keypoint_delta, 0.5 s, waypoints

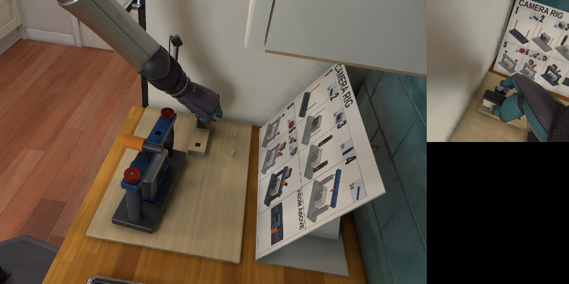R 33 572 731, 6 93 37, 99 0 -16, 18, tips 15 29 124, 24 62 126, 5 63 125, -10 41 58, -21 41 53. Camera 643, 7 68 73, 99 -10 0

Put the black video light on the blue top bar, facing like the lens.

R500470500514500497486500502t504529489i498485495m500487494r500501499l500501497
